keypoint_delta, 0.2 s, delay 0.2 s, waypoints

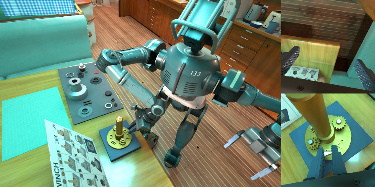R 5 673 444, -58 82 -5, -9 0 100, 15. L 406 519 238, -31 94 -13, 39 1 -92, 110. Base. Camera 772, 6 68 73, 100 -9 0

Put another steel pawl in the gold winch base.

R492519499500501515503501485 L499500499502500502500499501 B500500500
